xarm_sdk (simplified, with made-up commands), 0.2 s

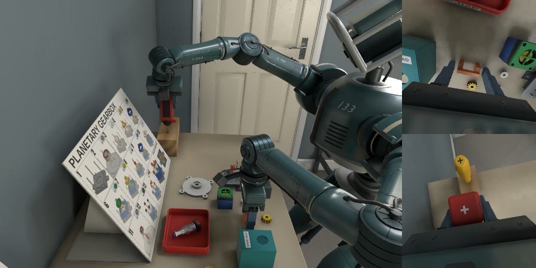R 597 -222 179, -5 -49 -87, -100 8 1, 42. L 386 181 27, 0 1 -100, -10 -99 -1, 60. Base. Camera 577 743 576, -9 -88 -47, -100 9 3
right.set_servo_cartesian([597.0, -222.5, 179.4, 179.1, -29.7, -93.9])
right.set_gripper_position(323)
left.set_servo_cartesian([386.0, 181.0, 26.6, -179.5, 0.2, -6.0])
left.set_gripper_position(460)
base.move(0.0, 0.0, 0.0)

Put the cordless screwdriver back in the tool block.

right.set_servo_cartesian([597.0, -222.7, 173.1, 179.3, -29.4, -94.4])
right.set_gripper_position(247)
left.set_servo_cartesian([385.7, 181.0, 26.8, -179.5, 0.2, -6.0])
